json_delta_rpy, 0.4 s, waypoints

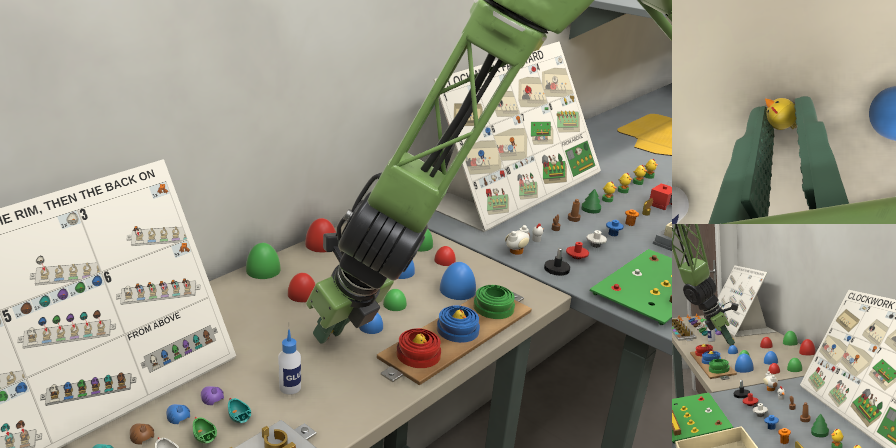R 856 138 10, 37 -27 -89, -59 -81 0, 18. Base. Camera 636 1064 699, 19 -86 -47, -97 -22 1

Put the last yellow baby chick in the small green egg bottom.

{"arm": {"position": {"x": 2.4, "y": -0.5, "z": -0.8}, "rotation": {"roll": -2.1, "pitch": -2.9, "yaw": -0.6}, "grip": 0.16}, "base": {"forward": 0.1, "left": 0.0, "turn_left": 0.0}}
